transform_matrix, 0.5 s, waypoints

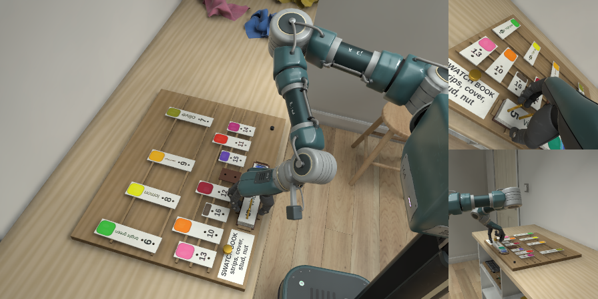R 406 18 56, 0 -4 -100, 100 -9 0, 43, tips 15 17 125, 24 75 126, 7 75 125, -10 42 57, -22 41 52. Base. Camera 442 506 815, 6 -65 -75, -98 -17 7
matrix: 0.091 0.996 -0.004 0.406 0.995 -0.091 -0.038 0.018 -0.038 0.000 -0.999 0.056; gripper: 0.043; thumb: 0.015 0.017 0.125; index: 0.024 0.075 0.126; middle: 0.007 0.075 0.125; ring: -0.010 0.042 0.057; little: -0.022 0.041 0.052
base: 0.000 0.000 0.000

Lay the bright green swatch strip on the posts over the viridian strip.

matrix: -0.382 0.924 0.005 0.453 0.924 0.382 -0.028 0.043 -0.027 -0.006 -1.000 0.112; gripper: 0.042; index: 0.024 0.076 0.126; ring: -0.010 0.040 0.064; little: -0.021 0.040 0.058
base: -0.001 0.001 0.000
